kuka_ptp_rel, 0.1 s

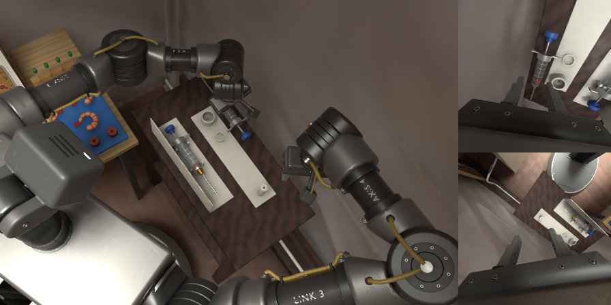R joints 135 40 -122 122 -72 28 136, 444 -292 362, 0 0 -100, -51 86 0, 56. L joints 78 -7 -81 56 -84 -33 -141, 621 -20 131, 31 4 -95, -90 34 -28, 43. Torso joints 743. Base. Camera 70 -240 1248, 35 12 -93, 55 -83 10

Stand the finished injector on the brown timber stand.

END
